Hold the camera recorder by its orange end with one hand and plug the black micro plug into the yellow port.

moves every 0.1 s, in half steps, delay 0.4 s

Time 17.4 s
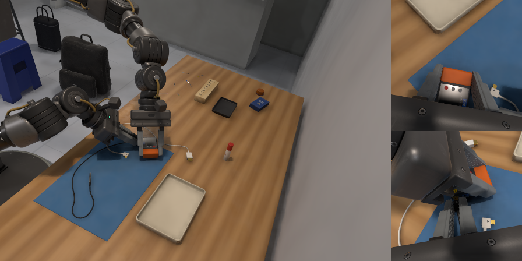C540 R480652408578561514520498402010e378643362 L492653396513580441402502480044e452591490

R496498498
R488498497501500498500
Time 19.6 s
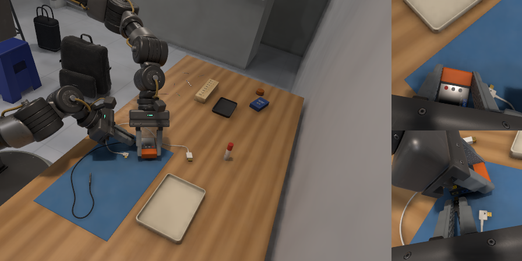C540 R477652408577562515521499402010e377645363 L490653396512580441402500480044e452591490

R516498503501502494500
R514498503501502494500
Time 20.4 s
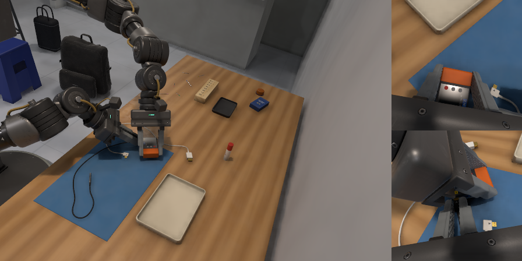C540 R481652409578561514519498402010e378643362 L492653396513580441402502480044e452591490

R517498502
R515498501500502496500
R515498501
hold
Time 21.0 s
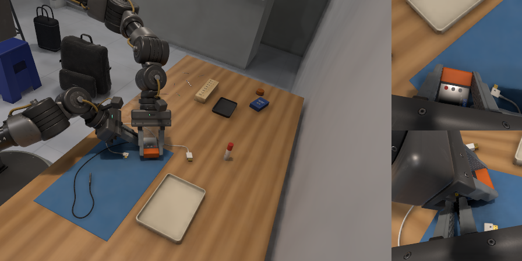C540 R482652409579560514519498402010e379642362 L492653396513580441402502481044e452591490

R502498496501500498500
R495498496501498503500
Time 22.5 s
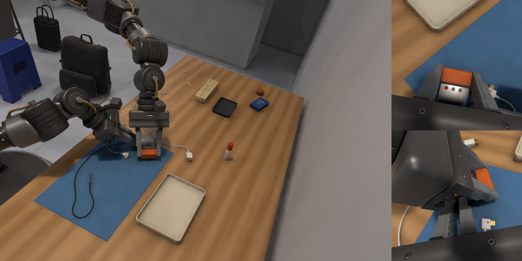C540 R480653408577562516521499402010e378643363 L490655396512580441402500479044e452592490

L498502499500500500509
R500500500500500500500
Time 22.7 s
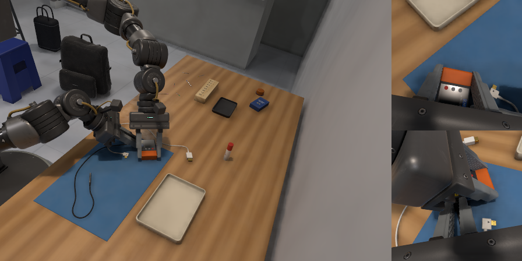C540 R481654408576562516521499402010e378643363 L491656396512580442402500480044e452592490

hold
R498498499 L500498500
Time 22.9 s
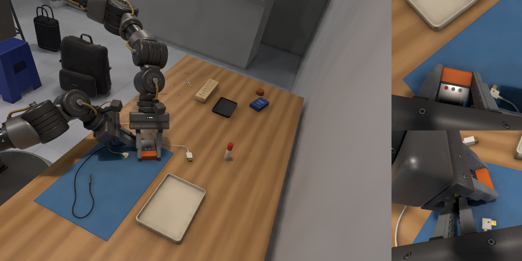C540 R481654408577562516521499402010e378643363 L491656396512580441402500480044e452592490

R487492498
R478482496 L499496502
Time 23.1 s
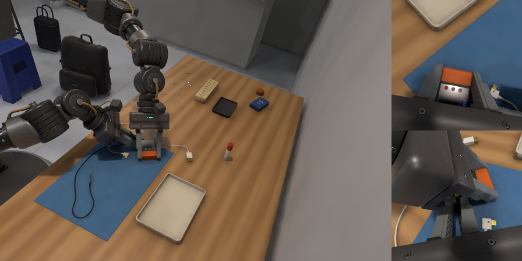C540 R481654408577562515520498402020e378643363 L490656396512580442402500480054e452592490

R463470493 L498486508
R456458494500500500513 L496472518
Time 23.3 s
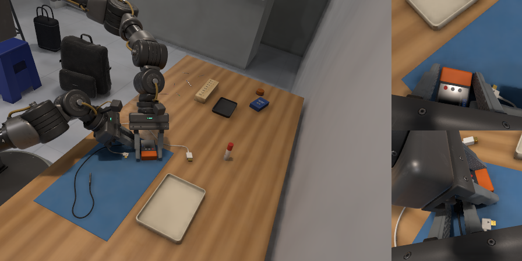C540 R481654408577562515521499402020e378643363 L490656396512580442402500480053e452592490

R456448494 L496452527496492498500
R465444494502500501521e514506576 L493440532495486497515
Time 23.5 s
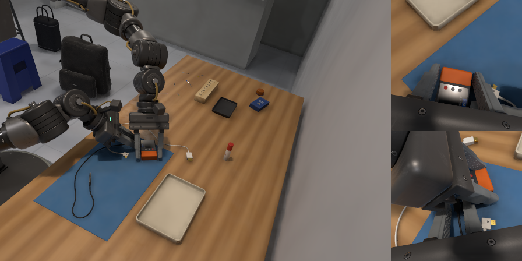C540 R479653408577562515521499402020e377644363 L490656396512580442402500480053e452592490

R478454496e521496579 L495452524495484497500
R488462501501500498500e527480540 L497470512495486497500
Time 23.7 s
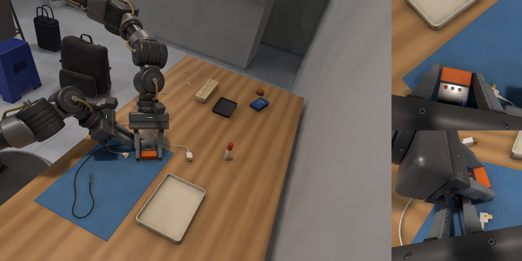C540 R476650407577562516521499402020e376646365 L490654397512580442402500480053e453591492

R496464505499500497500e544444433 L498486504495486497500
R491476496500500500500e551406356 L499486502495488497500
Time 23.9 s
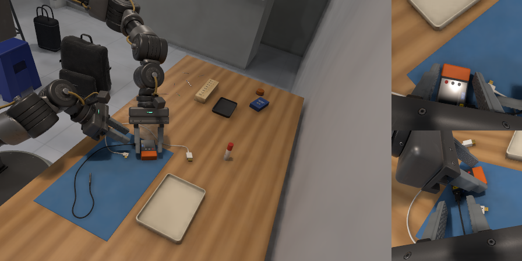C540 R471645406577562516521499402040e377647371 L490649399515579441403501477053e454590498

R484486488500500504500e544396355 L499486502495488497500
R481490489e531410400 L496486503495488497500
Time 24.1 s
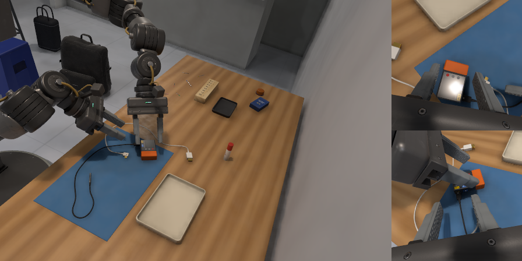C540 R469640406577562516521500402046e379646376 L489645402519578440404501471067e454589501

R487480496501500503508e526420433 L497484505495486497513
R486474497e525416441 L498472508489476495500
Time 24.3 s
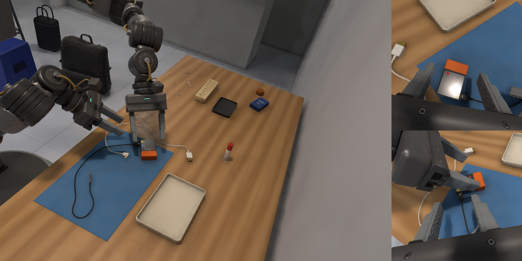C540 R469636407578560516521499402046e384638363 L489644402522577440406502467068e454590503

R482466496e525404443 L497456512484462492520
R483470494e519418456 L496448513482456491500
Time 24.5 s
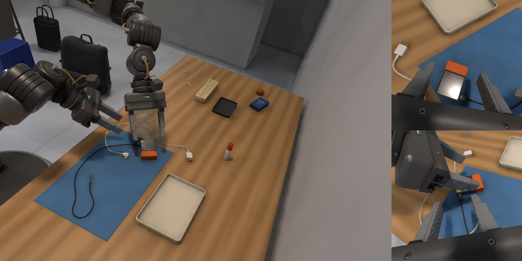C540 R467636405577561516520499402046e387629353 L489642402525575440407502463068e454590504

L496454513484460492500
L498470508489474495500
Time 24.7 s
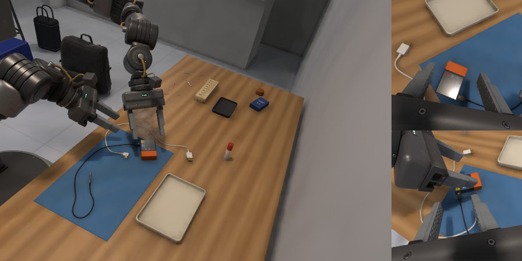C540 R466634405577561516520500402048e389621347 L489640403529574439409502458070e454591506

hold
hold
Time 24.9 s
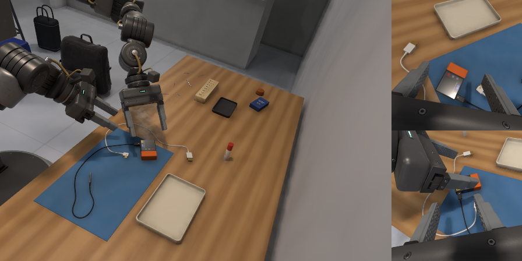C540 R464630405577561516520500402054e391613342 L489636404540569440416502446088e454591508

hold
hold
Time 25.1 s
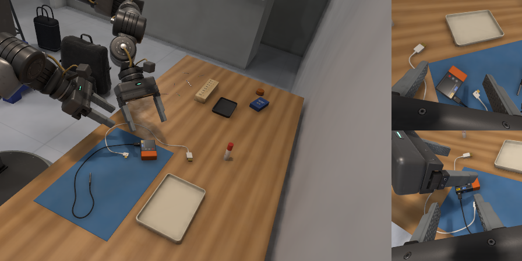C540 R463629404577562516520500402054e392611341 L488631405549565442424500436088e454591508

hold
hold
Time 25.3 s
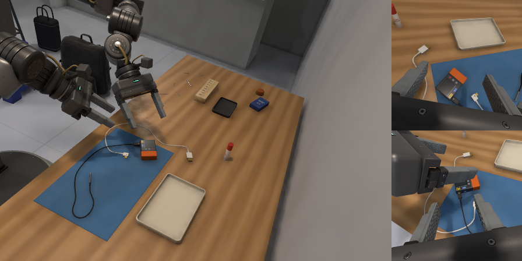C540 R463629404577562516520500402054e392611341 L488631405551564443425500433088e454591508

hold
hold
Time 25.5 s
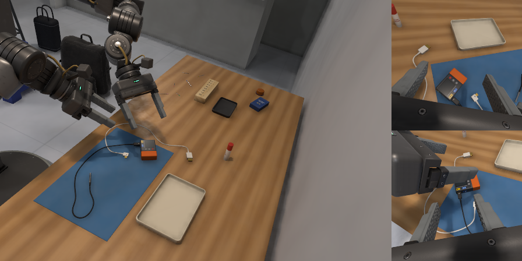C540 R463629404577562516520500402054e392611341 L488631405551564443425500434088e454591508

hold
hold
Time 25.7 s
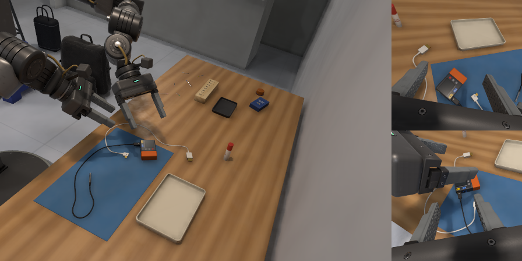C540 R463629404577562516520500402054e392611341 L488631405551564443425500434088e454591508

hold
hold
